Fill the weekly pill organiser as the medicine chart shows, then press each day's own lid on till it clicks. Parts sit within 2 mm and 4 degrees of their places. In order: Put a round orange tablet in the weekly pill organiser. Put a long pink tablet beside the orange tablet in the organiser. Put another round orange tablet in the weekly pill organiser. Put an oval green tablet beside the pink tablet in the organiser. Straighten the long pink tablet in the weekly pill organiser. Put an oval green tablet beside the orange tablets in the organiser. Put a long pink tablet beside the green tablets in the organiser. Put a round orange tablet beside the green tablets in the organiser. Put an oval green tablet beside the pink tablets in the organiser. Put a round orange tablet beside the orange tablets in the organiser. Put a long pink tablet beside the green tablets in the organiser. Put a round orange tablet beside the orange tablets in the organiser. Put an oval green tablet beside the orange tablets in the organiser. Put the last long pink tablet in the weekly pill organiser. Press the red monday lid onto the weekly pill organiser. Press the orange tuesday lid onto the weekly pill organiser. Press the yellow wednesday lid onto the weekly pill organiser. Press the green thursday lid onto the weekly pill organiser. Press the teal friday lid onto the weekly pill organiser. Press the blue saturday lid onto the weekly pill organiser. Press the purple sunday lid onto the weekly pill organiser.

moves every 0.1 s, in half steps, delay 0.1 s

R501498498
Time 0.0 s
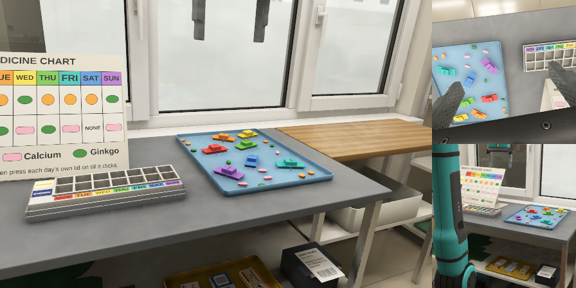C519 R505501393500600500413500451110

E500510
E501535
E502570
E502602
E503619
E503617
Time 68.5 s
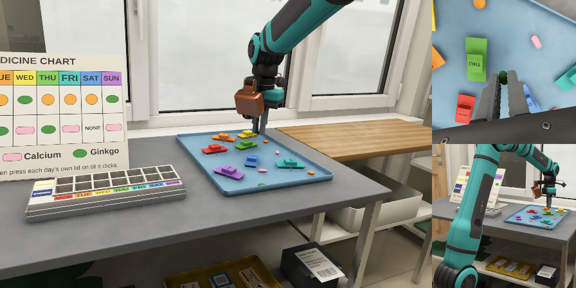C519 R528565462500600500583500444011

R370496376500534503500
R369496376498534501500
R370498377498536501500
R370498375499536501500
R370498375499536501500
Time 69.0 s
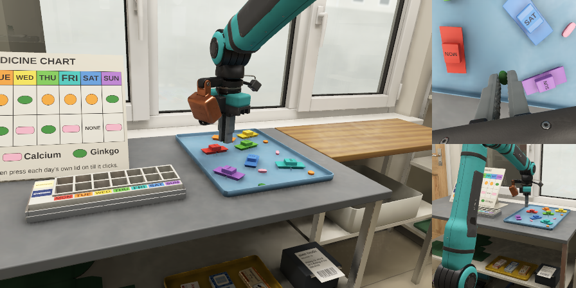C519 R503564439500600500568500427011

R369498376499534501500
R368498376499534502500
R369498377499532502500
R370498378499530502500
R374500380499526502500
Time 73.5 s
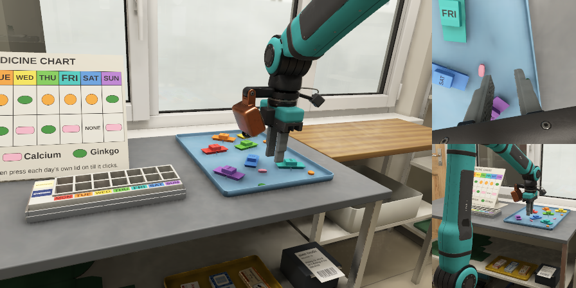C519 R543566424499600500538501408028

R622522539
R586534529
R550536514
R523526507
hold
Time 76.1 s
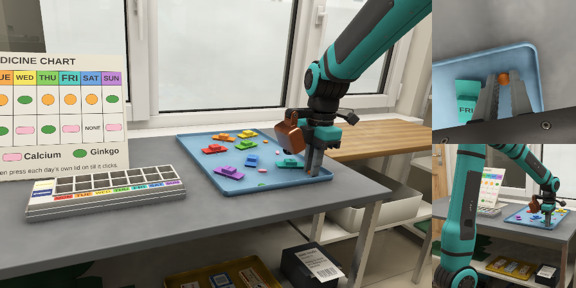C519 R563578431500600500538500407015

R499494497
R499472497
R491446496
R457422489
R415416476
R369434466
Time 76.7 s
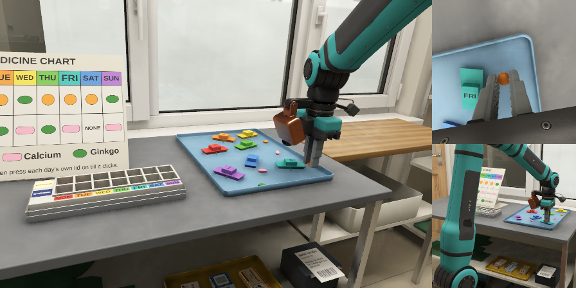C519 R558569430500600500538500407015

R339460456
R322482453
R317492451
R315496450
R315498450
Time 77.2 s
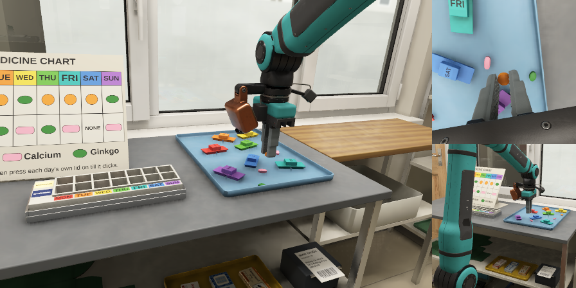C519 R529564423501600500538500407015

R315498450
R315500450
R315500450
R317500451
R319500452
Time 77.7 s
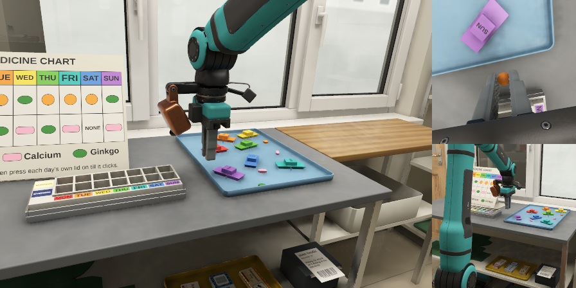C519 R490564413501600500538500407015

R325502452
R341508456
R365516464
R405526474
R443532485
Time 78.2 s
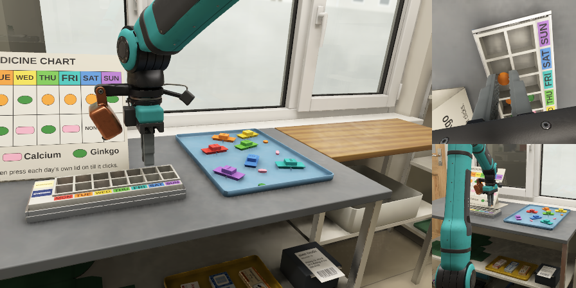C519 R461566405501600500538500407015

R473528491
hold
hold
hold
hold
hold
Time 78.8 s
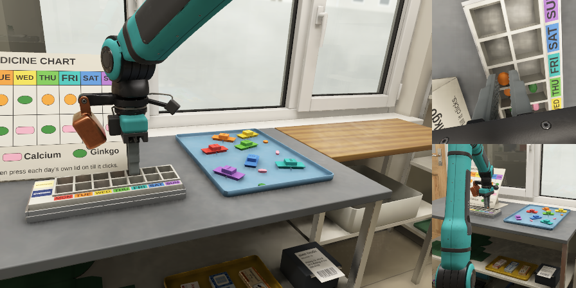C519 R458570404500600500538500407015

hold
R504498502
hold
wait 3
R503498499500500500510
R503498499500500500506
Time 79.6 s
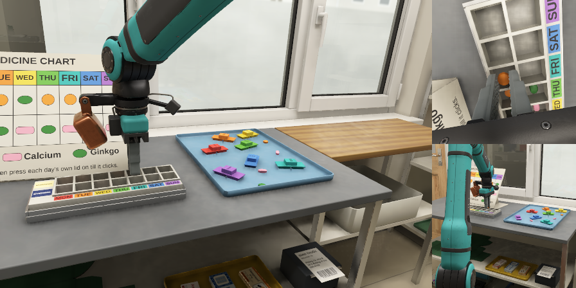C519 R458570404500600500538500407015

hold
hold
R510490502
R523478507
R553470518500502500500
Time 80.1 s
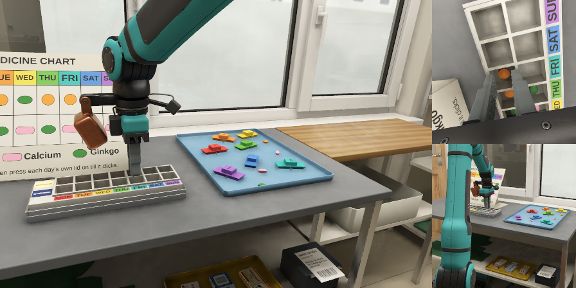C519 R459570405500600500538500407021

R591472531500508500500
R627480543500514500500
R648488550500520500500
R659492556500524500500
R663496556500526500500
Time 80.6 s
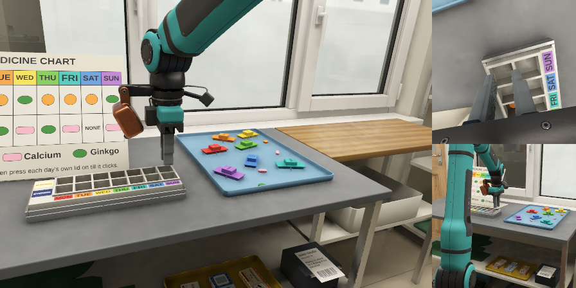C519 R481566412499600500530500404021

R663498557500528500500
R663498557501530498500
R661498556500530498500
R661500555500528498500
R650506551500524498500
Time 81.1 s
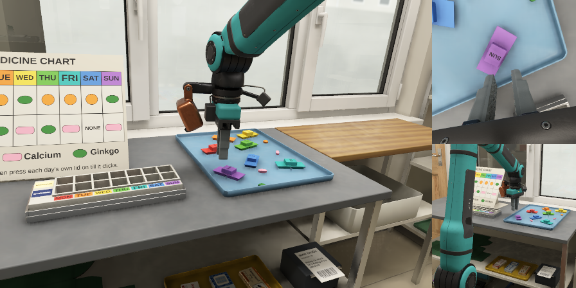C519 R511566423499600499511500401021

R634514545502518498500
R604524536502512498500
R571534524502508498500
R542532513
hold
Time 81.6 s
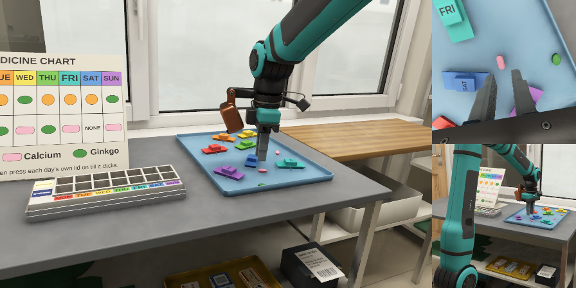C519 R531571430499600500502500400021

R508510502
hold
hold
R500498498
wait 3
R498498496
hold
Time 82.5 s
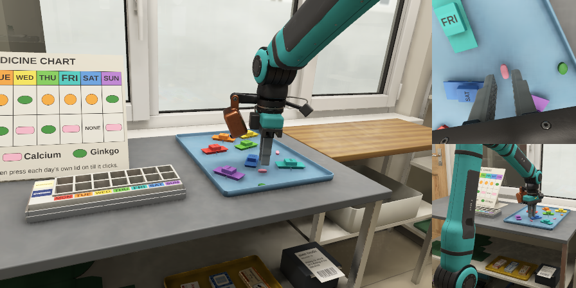C519 R532572431500600500501500400021

hold
R498496498
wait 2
R500516498
R500534498500498500500
R500540498
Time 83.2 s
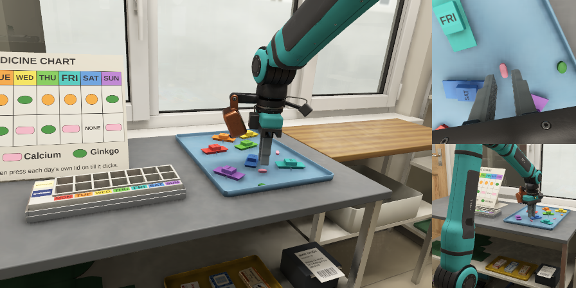C519 R532573430500600500501500400021

R500530500
R500514500
R500504498500500500487
R500500498
hold
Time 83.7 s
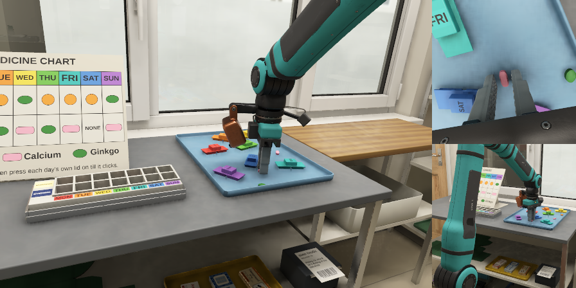C519 R532578431500600500502500400011

hold
R500494498
R500472498500498500500
R492446496500496500500
R461422479500492500500
R421416460500486500500
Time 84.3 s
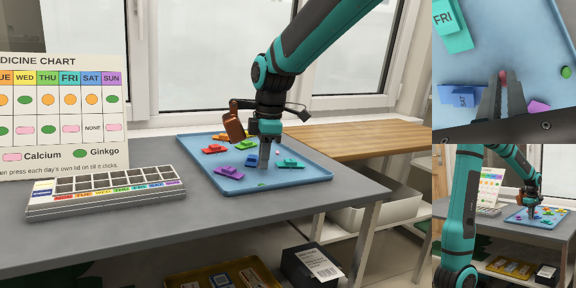C519 R531573430500600500504500400009

R378434437500480500500
R354460425500476500500
R338482420500474500500
R333494416500472500500
R331498415500470502500
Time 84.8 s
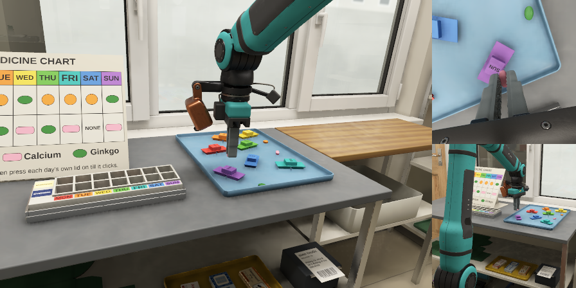C519 R504564417501600500519500402009

R331498415500470502500
R333500415500472502500
R338502417499476502500
R356508426499482502500
R378514437
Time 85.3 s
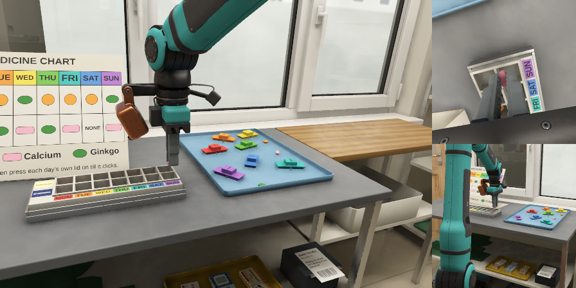C519 R473565401501600501536500407009

R414526456
R447534472
R476528486
hold
hold
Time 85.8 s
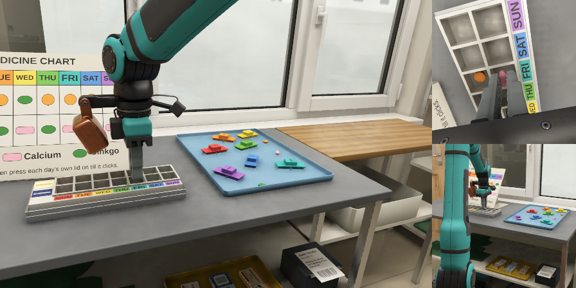C519 R461570396500600500538500407009

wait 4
R504498502
hold
hold
R503498499
hold
